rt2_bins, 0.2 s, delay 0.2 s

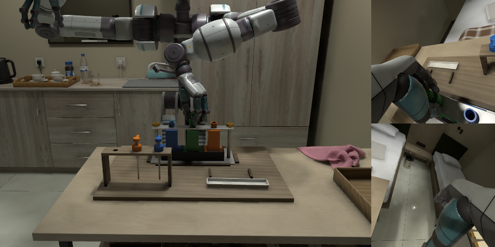R 531 -510 522, 0 0 -100, 91 -42 0, 119, tips 21 -14 152, 30 130 154, 6 130 155. L 652 53 182, 2 1 -100, -71 -70 -2, 21, tips 21 -35 153, 33 -76 155, 9 -76 154. Base. Camera 1794 46 535, -95 -2 -31, -2 100 0

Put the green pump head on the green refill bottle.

0 128 128 128 128 128 128 0 128 128 128 128 128 128 128 128 128 128 128 127 128 128 128 243 128 127 128 128 128 128 128 128 128 128 128 128
